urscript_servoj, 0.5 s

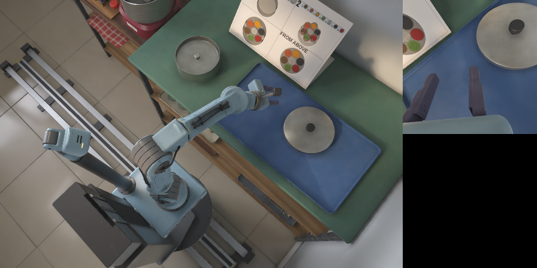R joints 55 0 48 108 -54 32 -132, 548 -127 111, 70 -43 -58, -52 -86 1, 48. Torso joints 186. Base. Camera 54 -316 1166, 20 27 -94, 69 -73 -6
servoj([0.9610, -0.0073, 0.8298, 1.8866, -0.9386, 0.5525, -2.2982])
rq_move(86)
set_torso([0.186])
set_base([0.000, 0.000, 0.0000])

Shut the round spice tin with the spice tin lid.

servoj([1.0083, 0.1660, 0.7722, 1.7730, -1.2609, 0.6845, -2.0970])
